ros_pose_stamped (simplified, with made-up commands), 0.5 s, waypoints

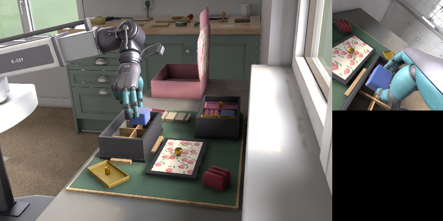R 654 -124 125, 10 0 -99, -4 -100 0, 48, tips 15 15 122, 24 77 123, 6 78 123, -8 28 65, -17 31 57. Base. Camera 939 -1020 502, -20 90 -38, 98 20 -4
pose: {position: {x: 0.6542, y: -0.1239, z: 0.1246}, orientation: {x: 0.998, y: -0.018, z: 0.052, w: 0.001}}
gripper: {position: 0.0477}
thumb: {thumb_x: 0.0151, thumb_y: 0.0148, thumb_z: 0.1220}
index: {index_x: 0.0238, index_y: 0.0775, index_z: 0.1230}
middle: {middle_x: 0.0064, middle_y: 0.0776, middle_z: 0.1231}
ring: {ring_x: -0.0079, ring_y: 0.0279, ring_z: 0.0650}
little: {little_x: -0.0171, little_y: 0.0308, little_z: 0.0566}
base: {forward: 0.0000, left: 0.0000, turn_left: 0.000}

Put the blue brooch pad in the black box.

pose: {position: {x: 0.6549, y: -0.1239, z: 0.0997}, orientation: {x: 0.999, y: -0.019, z: 0.046, w: -0.003}}
gripper: {position: 0.0328}
thumb: {thumb_x: 0.0164, thumb_y: 0.0364, thumb_z: 0.1171}
index: {index_x: 0.0228, index_y: 0.0668, index_z: 0.1219}
middle: {middle_x: 0.0061, middle_y: 0.0662, middle_z: 0.1206}
ring: {ring_x: -0.0080, ring_y: 0.0278, ring_z: 0.0646}
little: {little_x: -0.0166, little_y: 0.0308, little_z: 0.0575}
